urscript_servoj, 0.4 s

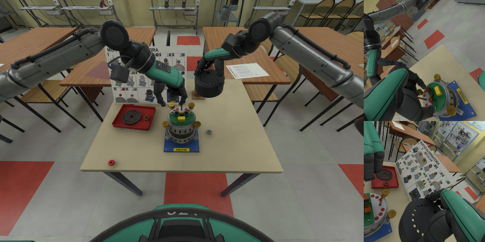R joints 72 46 -59 99 77 -67 11, 538 -99 1074, -4 11 -99, 77 63 5, 96, tips 15 -16 121, 21 107 124, 4 105 125, -13 102 122, -28 98 106. L joints 78 46 -68 113 96 -68 -23, 415 30 1072, 5 -1 -100, -8 100 -1, 26, tips 15 -18 124, 16 -75 125, 7 -44 74, -10 -40 66, -21 -39 59. Torso joints 315. Base. Head 0 48. Camera 104 -1 1366, 63 0 -78, 0 -100 0
servoj([1.2590, 0.7963, -1.0324, 1.7321, 1.3431, -1.1702, 0.1841]) # right
rq_move(0) # right
set_thumb([0.015, -0.016, 0.121]) # right
set_index([0.021, 0.107, 0.124]) # right
set_middle([0.004, 0.105, 0.125]) # right
set_ring([-0.013, 0.102, 0.122]) # right
set_little([-0.028, 0.098, 0.106]) # right
servoj([1.3672, 0.7994, -1.1905, 1.9635, 1.6738, -1.1850, -0.4010]) # left
rq_move(187) # left
set_thumb([0.015, -0.018, 0.124]) # left
set_index([0.016, -0.075, 0.125]) # left
set_middle([0.007, -0.044, 0.074]) # left
set_ring([-0.010, -0.040, 0.066]) # left
set_little([-0.021, -0.039, 0.059]) # left
set_torso([0.315])
set_base([0.000, 0.000, 0.0000])
set_head([-0.0016, 0.8367])

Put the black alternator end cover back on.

servoj([1.2644, 0.7651, -1.0206, 1.9473, 1.2907, -1.2089, 0.4488]) # right
rq_move(12) # right
set_thumb([0.013, -0.001, 0.124]) # right
set_index([0.019, 0.100, 0.126]) # right
set_middle([0.005, 0.093, 0.126]) # right
set_ring([-0.011, 0.095, 0.123]) # right
set_little([-0.028, 0.100, 0.104]) # right
servoj([1.3008, 1.0656, -1.1240, 2.0298, 1.6865, -1.1529, -0.3311]) # left
set_little([-0.021, -0.040, 0.059]) # left
set_base([0.000, 0.000, 0.0001])
